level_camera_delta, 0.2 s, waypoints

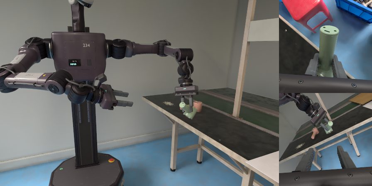R -49 225 774, 85 25 46, 34 41 -85, 53. L 249 317 911, 5 95 -30, -82 21 53, 28. Camera 406, 0 25 97, 100 -1 0

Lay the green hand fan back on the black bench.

R500500500 L540502514508503483472
